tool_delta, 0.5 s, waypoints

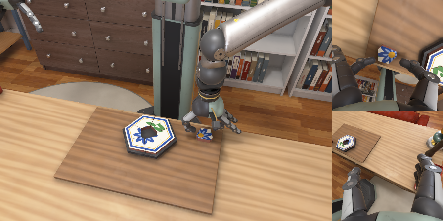R -486 423 797, 20 64 -74, -97 0 -26, 126, tips 0 -75 145, 23 74 147, 0 74 147, -23 74 147. L 121 645 568, 2 100 0, -100 2 -7, 52, tips 0 36 132, 23 -101 130, 0 -34 134, -23 -102 130. Base. Camera 693, 0 70 71, 100 0 0

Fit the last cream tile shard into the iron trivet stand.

R500500500i500500500m500500500r500500500 L499500524500500500501t500500500i500498499m500500500r500498499 B500500500
